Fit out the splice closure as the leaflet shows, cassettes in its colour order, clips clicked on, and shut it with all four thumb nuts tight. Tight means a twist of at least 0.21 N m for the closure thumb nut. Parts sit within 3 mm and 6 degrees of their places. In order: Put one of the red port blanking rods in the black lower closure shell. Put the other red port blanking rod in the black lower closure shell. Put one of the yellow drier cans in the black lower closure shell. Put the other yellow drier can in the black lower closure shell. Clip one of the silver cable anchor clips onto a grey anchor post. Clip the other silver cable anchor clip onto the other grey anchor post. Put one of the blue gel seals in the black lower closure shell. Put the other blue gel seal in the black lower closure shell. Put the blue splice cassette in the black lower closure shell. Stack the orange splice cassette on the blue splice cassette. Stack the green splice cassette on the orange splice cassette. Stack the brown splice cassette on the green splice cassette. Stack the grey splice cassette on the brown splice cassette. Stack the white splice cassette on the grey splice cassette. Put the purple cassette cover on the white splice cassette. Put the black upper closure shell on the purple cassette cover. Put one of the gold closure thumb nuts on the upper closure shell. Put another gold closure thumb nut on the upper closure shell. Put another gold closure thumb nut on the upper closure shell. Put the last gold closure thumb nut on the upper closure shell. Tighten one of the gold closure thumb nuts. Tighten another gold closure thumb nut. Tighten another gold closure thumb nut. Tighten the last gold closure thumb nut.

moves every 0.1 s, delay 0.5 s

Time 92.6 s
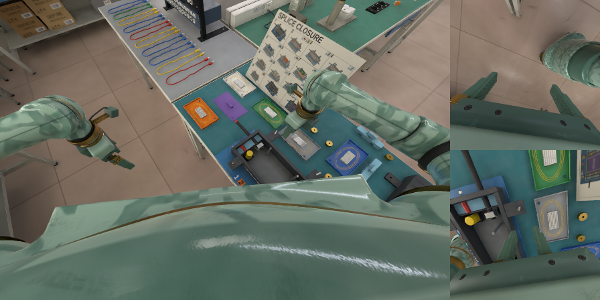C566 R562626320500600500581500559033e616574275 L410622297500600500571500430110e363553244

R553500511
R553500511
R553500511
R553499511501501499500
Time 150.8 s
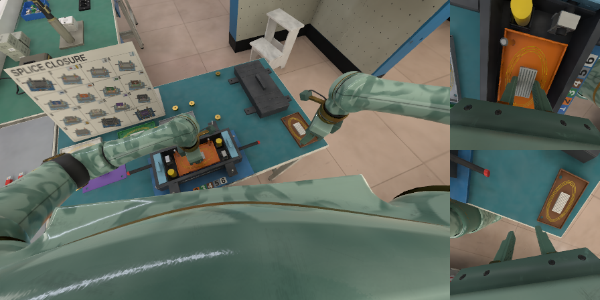C566 R572622313500600500557500582042e628546273 L469647304500600500535500406031e404589274

hold
hold
hold
L500498499
L500491499
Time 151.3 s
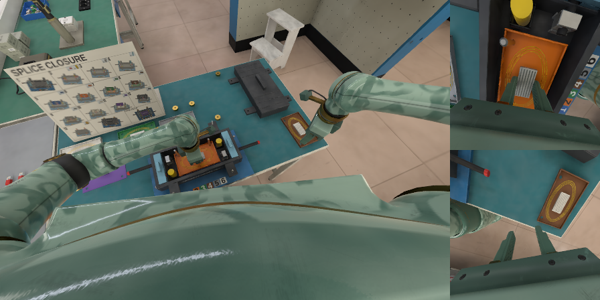C566 R572622313500600500557500582042e628546273 L469647304500600500535500406031e404589273

L500481500
L499472501
L497466501
L488463504
L478465509499500500512
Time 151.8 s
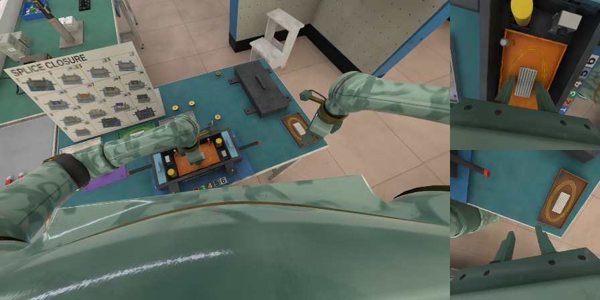C566 R572622313500600500557500582042e628546273 L469647304500600500535500406042e404589274

L465476515
L456488519e473487487
L451496521
L450499521
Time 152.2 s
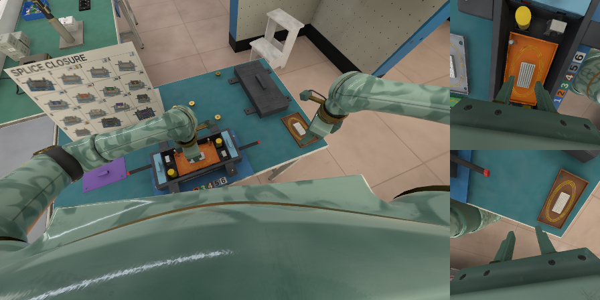C566 R572622313500600500557500582042e628546273 L469638304500600501535501406042e401584278

L450499521
L450499521
L451500521
L451500521
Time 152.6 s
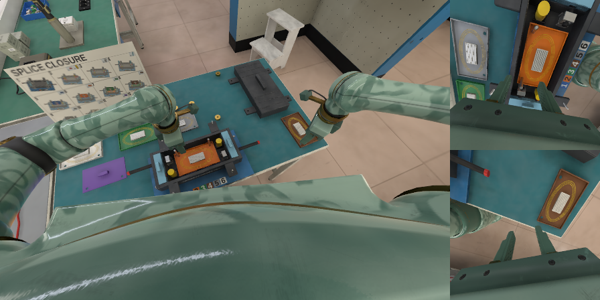C566 R572622313500600500557500582042e628546273 L455625310500600500535500406054e391576277

L451500521
L451500521
L454503520
L458507519
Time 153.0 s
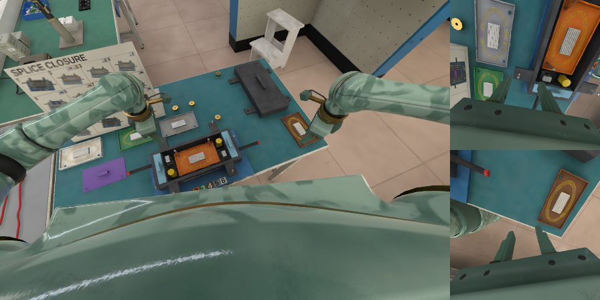C566 R572622313500600500557500582042e628546273 L434625319500600499535499406054e382571270

L468516514e504508499
L478524510501499501500
L488528505
L495527502
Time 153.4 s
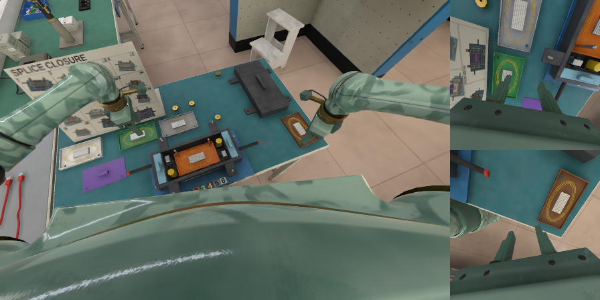C566 R572622313500600500557500582042e628546273 L416625327500600499535499406054e377568266

L500522500
L501517500
L501509500
hold
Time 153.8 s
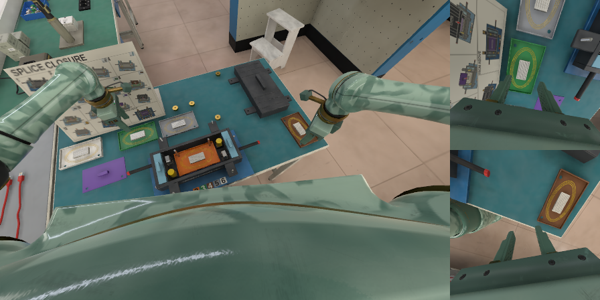C566 R572622313500600500557500582042e628546273 L399632335500600499535499406054e379570266

L500500500
hold
hold
hold
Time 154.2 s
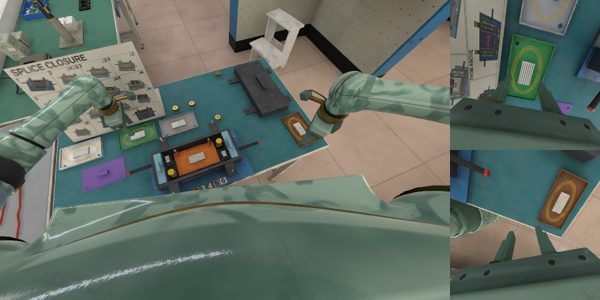C566 R572622313500600500557500582042e628546273 L398641336500600499536499407054e381574267

L500506498
L500513498
L500519498
L500521498
L500519498
L499514499501500500500
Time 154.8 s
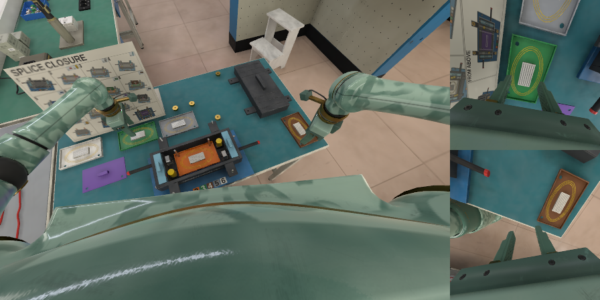C566 R572622313500600500557500582042e628546273 L398642336500600500536500407054e382575267

L500509500
L500505500
hold
hold
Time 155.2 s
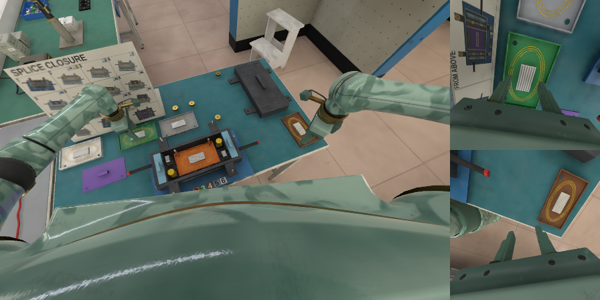C566 R572622313500600500557500582042e628546273 L398650335500600499536499407054e384578266

L500500499500500500460
L500500499500500500460
L500499500500500500464
hold
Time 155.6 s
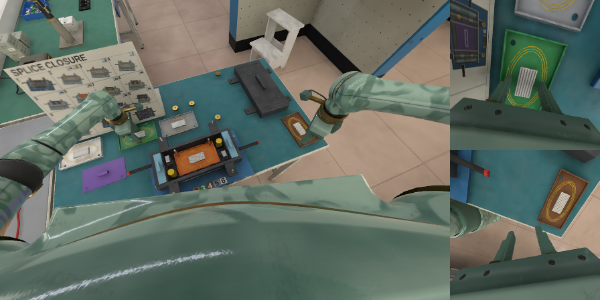C566 R572622313500600500557500582042e628546273 L398654335500600500536500407054e385579266

hold
hold
hold
hold
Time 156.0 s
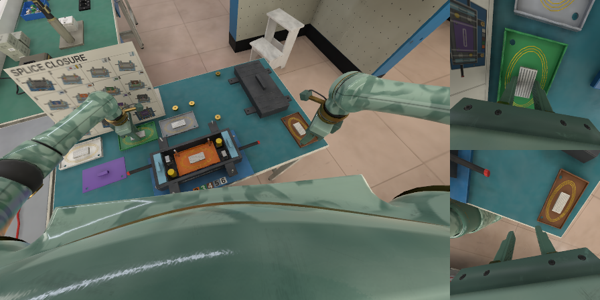C566 R572622313500600500557500582042e628546273 L398654335500600500536500407031e385579266

hold
L500491499
L500480499
L500471500
L500465500
L501458499
L504454497
L516457493
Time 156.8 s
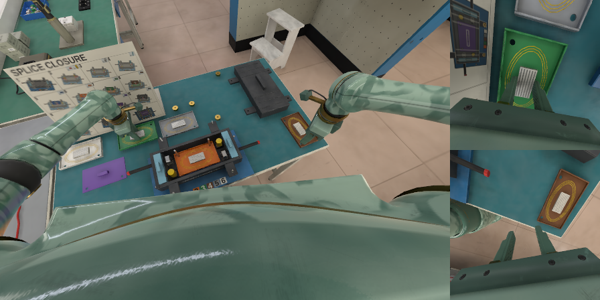C566 R572622313500600500557500582042e628546272 L398652334500600500536500407031e385579266

L529465488
L540479483
L546491480
L549498479499501499500
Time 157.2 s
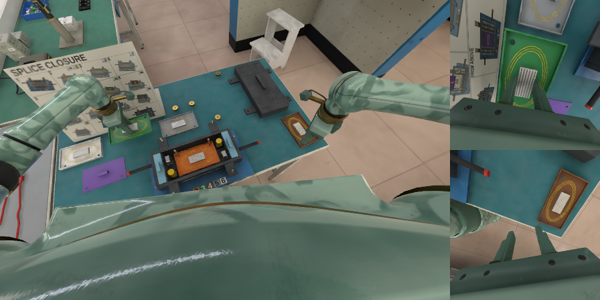C566 R572622313500600500557500582042e628546273 L398636334500600501536501407031e380573265

L550499479
L550500478
L549500478
L549499479
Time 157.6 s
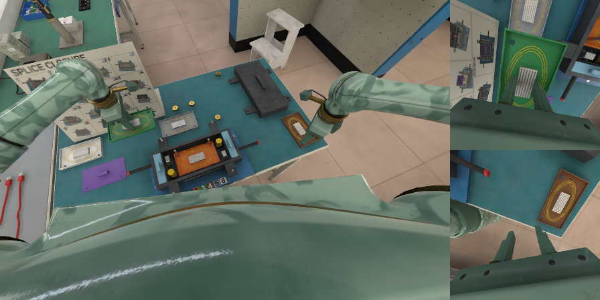C566 R572622313500600500557500582042e628546273 L411624329499600501536501407031e376568265

L549499480
L547500480
L543500481e523510517
L539500483e523510515
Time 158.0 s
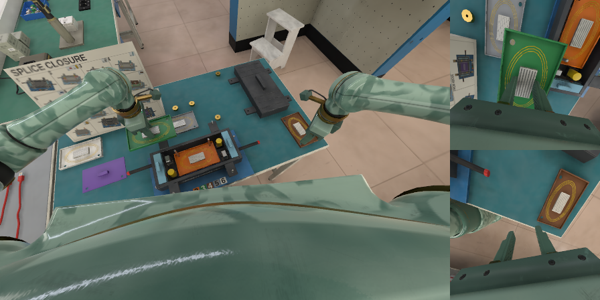C566 R572622313500600500557500582042e628546273 L432624320500600501535501406031e380570268

L534501485e522508513
L529503487
L524507489
L516510493
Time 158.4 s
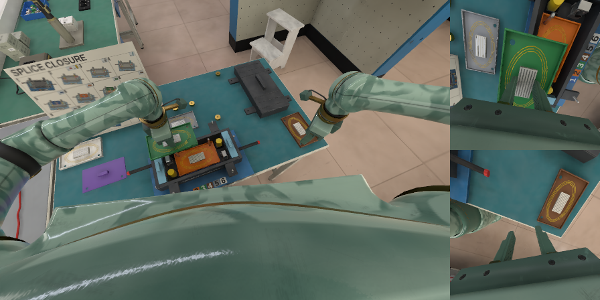C566 R572622313500600500557500582042e628546273 L452624311500600501535501406031e388573275

L509511496
L504508498
hold
hold
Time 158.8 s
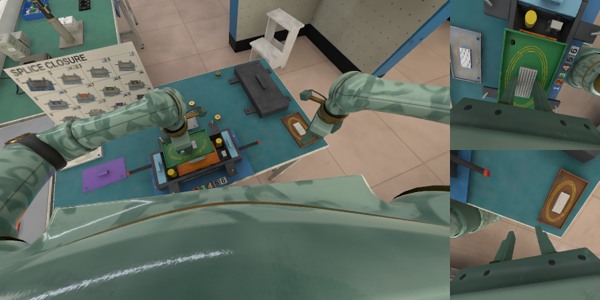C566 R572622313500600500557500582042e628546273 L466625305500600500535500406031e397577281

hold
hold
L499501500500501500500
L499502500
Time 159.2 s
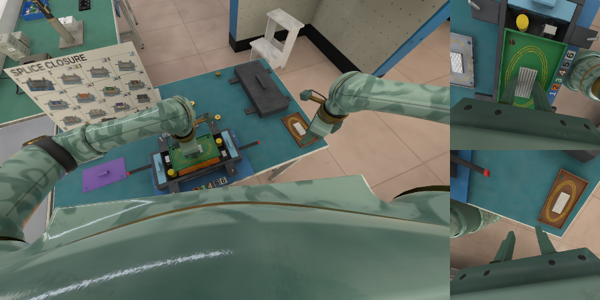C566 R572622313500600500557500582042e628546273 L469629304500600500535500406031e401580281

L499504500
L500506500
L500507500
L500508500
L500509499
L500510499
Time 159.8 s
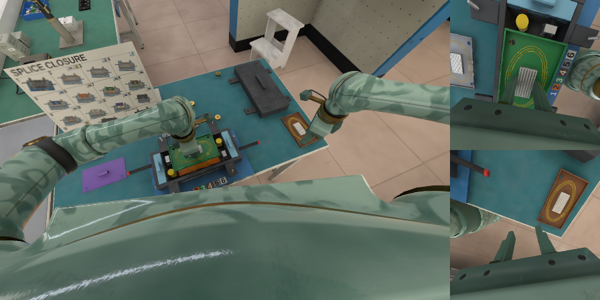C566 R572622313500600500557500582042e628546273 L469630304500600500534500406031e401581280

L500514499
L500517500
L500519500
L500517500e504511491
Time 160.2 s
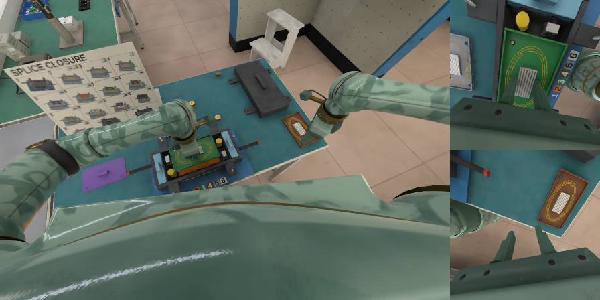C566 R572622313500600500557500582042e628546273 L469633304500600500534500406031e401582279

L499511499
L499505500
L500502500
hold
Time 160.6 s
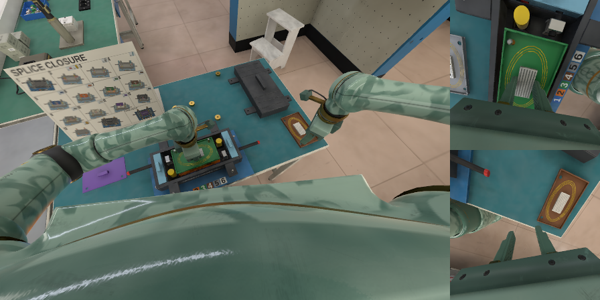C566 R572622313500600500557500582042e628546273 L469638304500600500534500406031e402585277

hold
hold
hold
R504501508500488500512 L500499500500500500511
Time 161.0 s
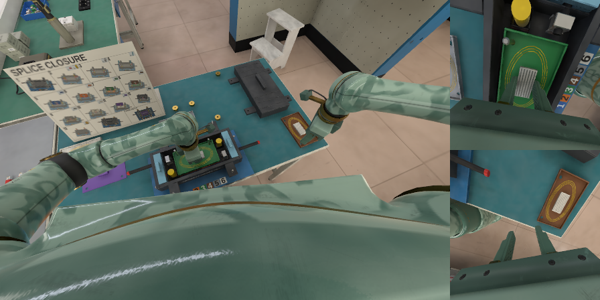C566 R572622313500600500557500582042e628546273 L469644304500600500534500406031e403588274

R508502517500476500500 L500498500
R510502520500469500500 L500491500
R509502519500467500500 L499481500
R509501518501466499500 L499472499
R508501517501466499500 L498466499
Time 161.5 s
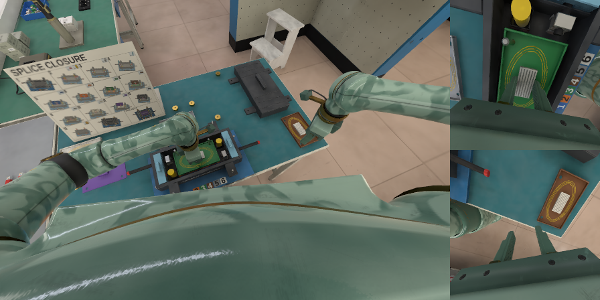C566 R572622313500600500555500583042e628546273 L469644304500600500534500406031e403589274

R508501516501465500500 L491462498499497500500
R507502516500465500500 L480462497499494500500
R507502515500466499500 L465473496499492501500
R507501515501466499500 L453485494499490501500e462484477
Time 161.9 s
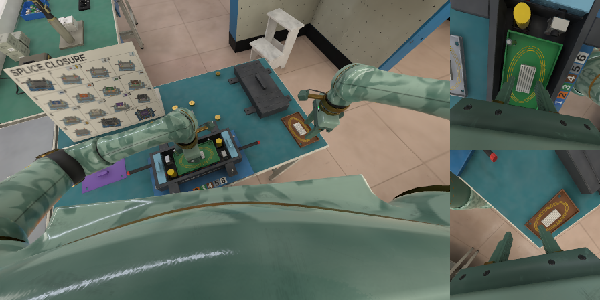C566 R576623320500600500519500598054e627547274 L469640304500600500534500406042e402587275

R507501515501466500500 L448494493500488500500
R507503514501465500500 L447499493500488500500
R507505514501465499500 L447500494499488500500
R506507514501466499500 L449500494499488500500
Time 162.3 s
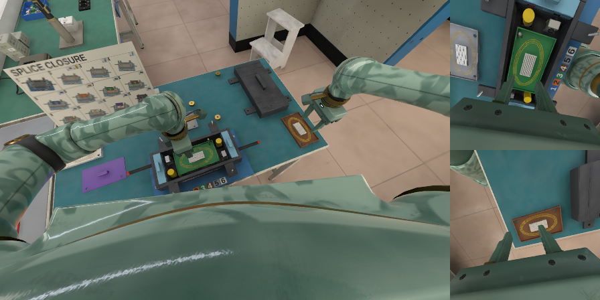C566 R580624328499600499462500593054e626548276 L463623303501600501539500408042e396577280

R506510513501466499500e495503507 L451500494500489501500
R506512511501465500500 L455500495500491501500
R505514509500465500500 L460500495500493500500
R504518507500466499500 L464500496500494500500
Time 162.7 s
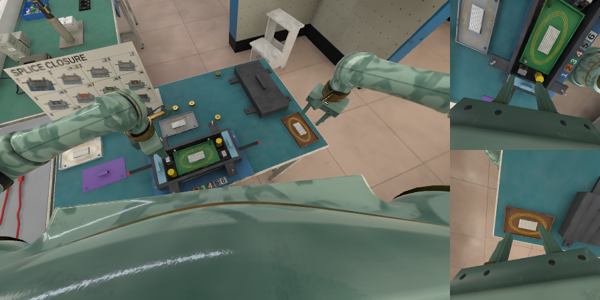C566 R583625334499600500426500567054e624550279 L444621301500600501552500415042e380571268

R502521505501466499500 L470499497500495500500
R501522503501468500500 L476499497500496500500
R500521501501477500500 L486499498
R501518500501488500500 L495500499
